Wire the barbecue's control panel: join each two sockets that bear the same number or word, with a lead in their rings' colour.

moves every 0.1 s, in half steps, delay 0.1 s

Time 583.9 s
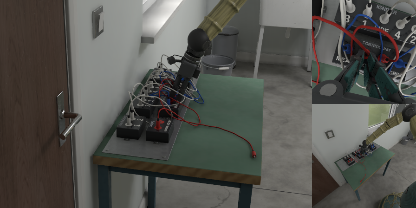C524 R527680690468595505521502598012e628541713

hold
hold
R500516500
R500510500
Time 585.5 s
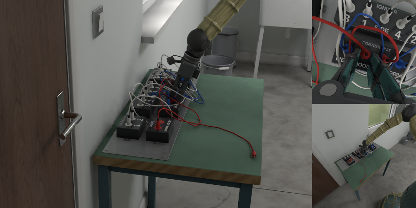C524 R527679690469595505521502598028e628542715

R510462497e524480513
R516436496e537470519
R520420495e545462522
R522412495493504495500e547466536
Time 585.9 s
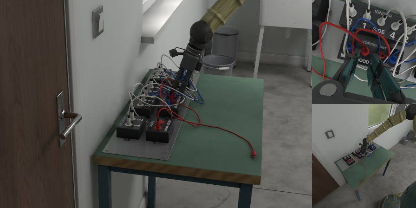C524 R530667689469595505521502598028e636535718

R523414491486510490500e543478549
R525430478479516483500e530494555
R531450459473522477500e515508552
R538472440468526474500e504516544
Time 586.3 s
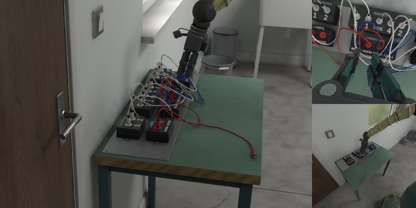C524 R536651684480598494533513594028e643533728

R547488427466528472500e497520539
R552494418464528473500
R555496414464528471500
R559496411464528471500
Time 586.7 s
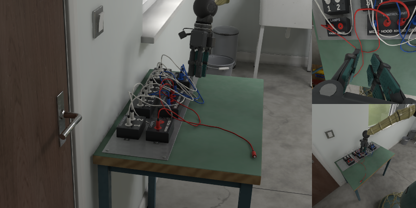C524 R547649668496596472555526580028e642536735

R560494409462530471500
R560496407462530473500e495530541
R560496409462528473500
R560496409462528471500
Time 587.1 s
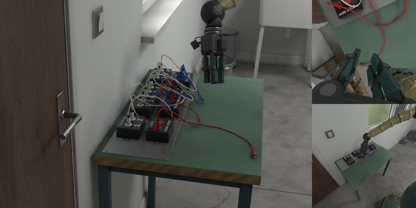C524 R560648648505585447576531557028e642541742

R562496409462528471500
R562500409464528471500
R561500411464530471500
R561510413462530471500
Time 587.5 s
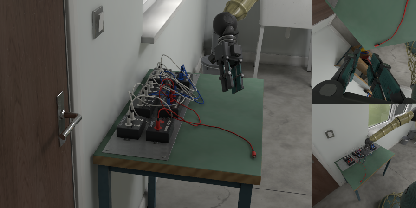C524 R574647628508567426592525532028e639549749

R557522418462528473500
R551538429464526475500e454610551
R544552440468524476500e452622545
R534562455473522479500e455628542
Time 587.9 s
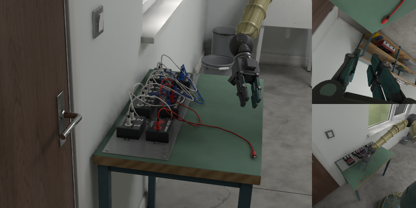C524 R585654612502546411599512508028e630569758

R523568473477518483500e463632541
R514572482482514486500e469638539
R509576489486510490500e476634533
R504582497491508493500e483622523
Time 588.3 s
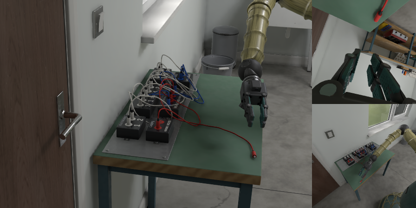C524 R589669608497534406600502497028e623597765

R500570502e490592514
R500550502498502498500e495560511
R500526500e496528501
R500510498
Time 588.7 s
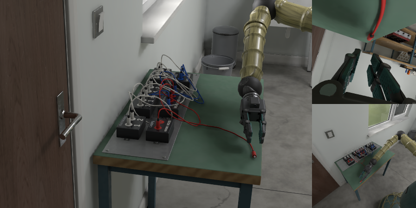C524 R589680608495531405600500495028e622611767

hold
hold
R502506498500500500492
R502512498
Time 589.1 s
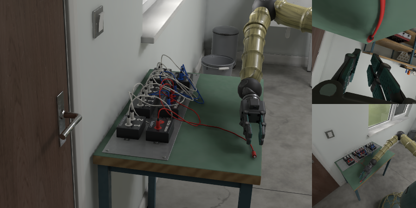C524 R589681608495531405600500495022e621611767

R500520498500502500500
R500526498
R500530498
R500528498
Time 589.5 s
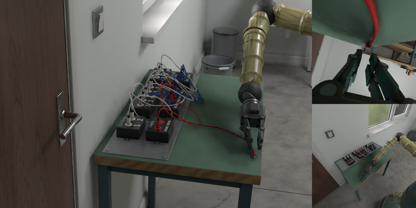C524 R589686607494531405600500494020e621617767

R500522500
R500516500
R500508500
hold
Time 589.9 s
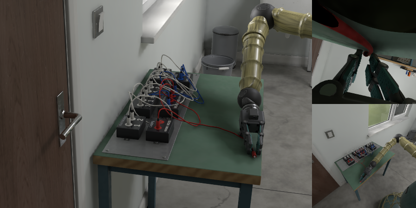C524 R589689607494531405600500494020e621620767

hold
R500502500500500500480
hold
hold
hold
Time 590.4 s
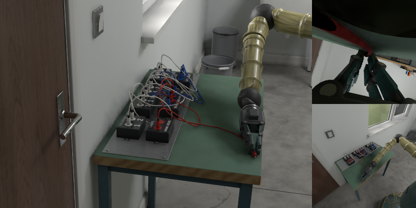C524 R589689607494531405600500494012e621621767

hold
hold
R500482498
R500460498
R496430501505496503500e505422495
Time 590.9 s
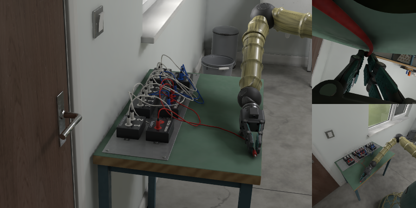C524 R588685607494531405600500494012e621617767

R492410503509492507500e508386487
R481412507514490510500e511362474
R471424510516488512500e514362466
R464432515518486514500e517376461
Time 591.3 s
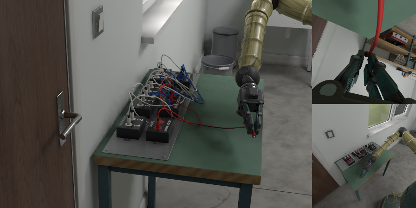C524 R585668609498539408600507501012e623591763

R448432521524480517500e520378455
R433430529531476522500e522370437
R422440535536472525500e519372419
R416458536536470527500e512392410
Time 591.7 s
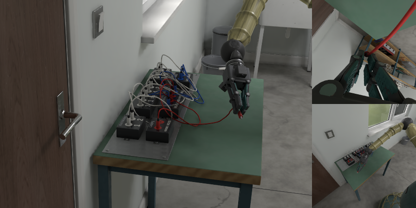C524 R571654616506557418596520521012e628565751

R414476536538470527500e502420409
R414488538538472527500e496438412
R416494538538472529500e492452414
R418494535536470529500
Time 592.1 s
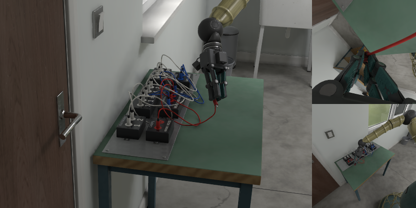C524 R552650624508579439583529548012e627551733

R420496535536470529500
R424498533538470529500
R428500532538470529500
R430500532538470529500
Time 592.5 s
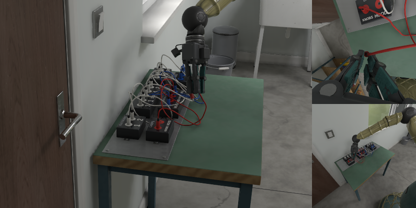C524 R536649632501593463562528573012e625546716

R432502531538470529500e493488430
R435504529538470527500
R443512526536470527500
R452524521536470529500
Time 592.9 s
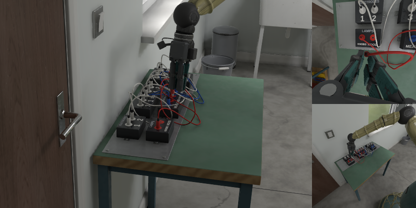C524 R522649639487598489539516591012e624544702

R470544514534472528500
R488566504529476522500
R498580498520484515500
R501584496509492507500e482522460
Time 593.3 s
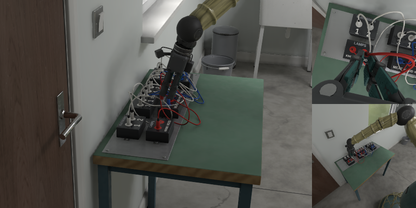C524 R517661641471595506522501598012e624543687

R504572497502496502500e479526483
R502554500e483522490
R502528498e491512493
Re495506497
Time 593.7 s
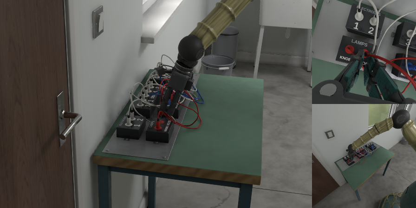C524 R517673641470595506520500598012e621547684

R502504498
R500502500
hold
hold
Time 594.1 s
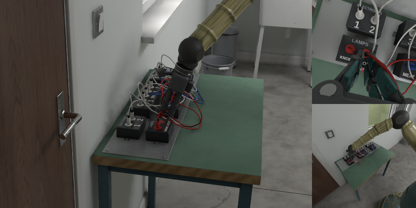C524 R517673641470595506520500598012e620547684

hold
hold
hold
hold
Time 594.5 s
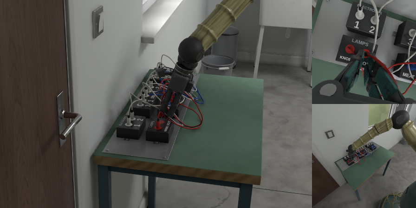C524 R517673641470595506520500598012e620547684

hold
R500502502500500502500
R500504502
R500510502498500502500
